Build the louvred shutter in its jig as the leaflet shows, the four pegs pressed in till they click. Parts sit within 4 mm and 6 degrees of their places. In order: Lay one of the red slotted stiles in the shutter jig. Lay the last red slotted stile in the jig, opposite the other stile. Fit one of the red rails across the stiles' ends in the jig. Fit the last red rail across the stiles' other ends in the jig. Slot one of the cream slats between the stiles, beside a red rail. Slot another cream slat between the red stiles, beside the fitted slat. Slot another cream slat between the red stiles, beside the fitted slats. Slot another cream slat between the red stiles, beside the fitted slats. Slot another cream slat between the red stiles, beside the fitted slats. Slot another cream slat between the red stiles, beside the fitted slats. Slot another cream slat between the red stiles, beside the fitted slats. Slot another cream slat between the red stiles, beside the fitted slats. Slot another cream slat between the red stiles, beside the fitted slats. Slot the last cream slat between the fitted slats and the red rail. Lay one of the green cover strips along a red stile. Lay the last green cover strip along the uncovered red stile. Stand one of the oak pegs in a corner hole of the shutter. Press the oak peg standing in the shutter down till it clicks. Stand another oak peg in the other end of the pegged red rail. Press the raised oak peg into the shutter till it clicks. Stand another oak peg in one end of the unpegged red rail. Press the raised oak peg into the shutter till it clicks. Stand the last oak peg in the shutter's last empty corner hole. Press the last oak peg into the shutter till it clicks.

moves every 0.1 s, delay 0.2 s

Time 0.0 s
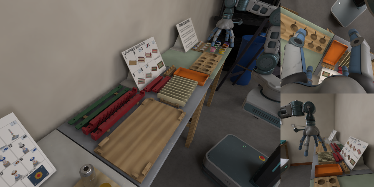C536 R650605553500600500420500440160t500407658i593500658m500593658r407500658e704552507

hold
B500500502
B500500507
B499500516
B499500524
B499500531
R499500500 B499500537
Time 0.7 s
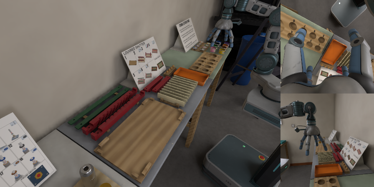C536 R647605551500600500422500437160t500407658i593500658m500593658r407500658e702552506

B498500544
B498500550
R500500499 B498500556
B498500561
R500500499 B498500565
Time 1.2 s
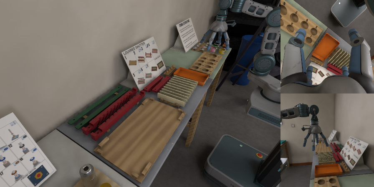C536 R631605536500600500433500425160t500407658i593500658m500593658r407500658e694552502

B498500570
B497500574
B497500577
B497500579
B497500581
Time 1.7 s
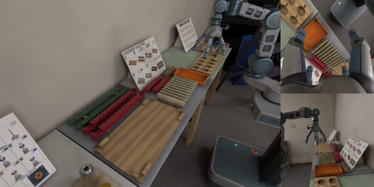C536 R612605507500600500455500411160t500407658i593500658m500593658r407500658e682552491

B497500582
B497500583
B497500582
B497500581
R500500500 B497500579
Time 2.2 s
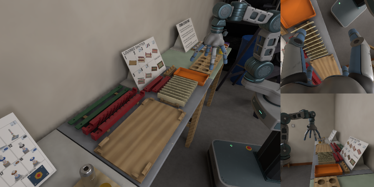C536 R600605468500600500485500401160t500407658i593500658m500593658r407500658e672552475

B497500577
B497500574
B498500570
B498500565
B498500560
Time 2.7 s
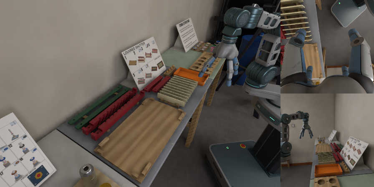C536 R600605430500600500515500401160t500407658i593500658m500593658r407500658e667552457

B498500555
B498500549
B498500542
R500500501 B498500535
B499500529
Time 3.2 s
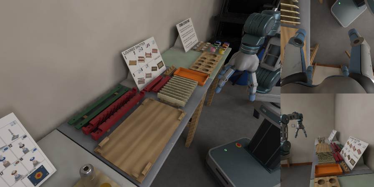C536 R607605403500600500536500407160t500407658i593500658m500593658r407500658e667552444

B499500522
R499500500 B499500514
R499499501 B500500506
B504500502
B512500502
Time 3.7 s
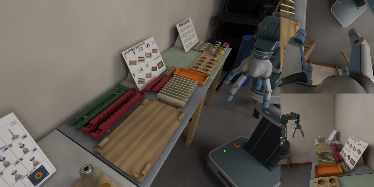C536 R612605393500600500544500410160t500407658i593500658m500593658r407500658e668552438

B522500505
R499501499 B532500508
B542500511
B550500513
B556501515
